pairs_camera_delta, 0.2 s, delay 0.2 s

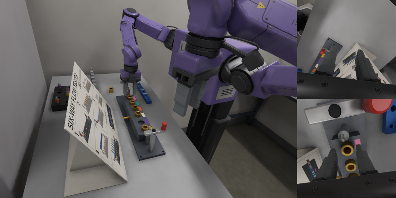R -99 -36 882, -10 85 52, 93 -10 34, 40. L 87 14 382, -10 84 53, -73 30 -62, 41. Base. Camera 534, 10 -84 -53

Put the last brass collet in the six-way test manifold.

R: position x=-44 y=-87 z=+11 rotation rx=+0.1 ry=+0.0 rz=-0.1 grip=+18 | L: position x=+0 y=+0 z=+0 | base forward=+0 left=+0 turn_left=+0.0
